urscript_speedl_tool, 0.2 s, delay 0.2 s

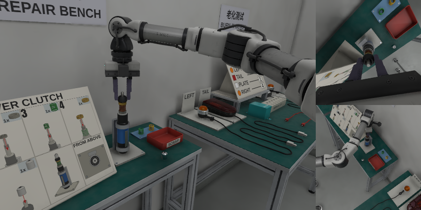R -113 223 714, 0 100 1, 97 0 26, 31. Camera 1204, 1 33 94, 100 -4 0

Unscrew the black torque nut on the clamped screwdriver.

speedl(in_tool([-0.002, 0.000, -0.001, 0.01, -0.02, -2.16]), a=5)
rq_move(252)
